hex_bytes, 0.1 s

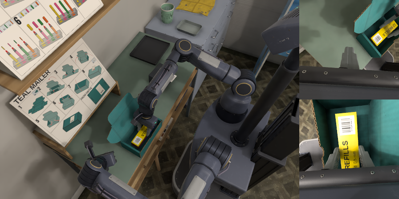R -71 1032 503, -14 97 -22, -84 0 54, 42. L -223 938 346, 3 81 59, 96 -19 21, 0. Base. Camera 1928, -3 83 56, 100 4 0

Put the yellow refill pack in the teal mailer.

800800800800800800817800800800800800800FF3800800800
